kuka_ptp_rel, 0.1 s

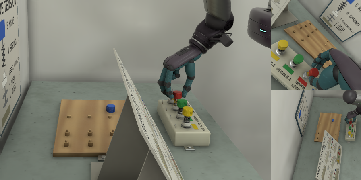R joints -27 67 -33 142 -26 -69 27, 344 2 79, 0 -1 -100, 97 26 0, 25, tips 15 26 124, 24 66 125, 6 66 125, -10 43 56, -22 41 51. Torso joints 842. Base. Camera 511 1062 423, -4 -95 -30, -100 3 5

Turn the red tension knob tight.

PTP_REL {A1 0.21, A2 1.01, A3 -3.29, A4 -3.22, A5 -9.56, A6 -2.70, A7 -4.60}
GRIP(24.1)
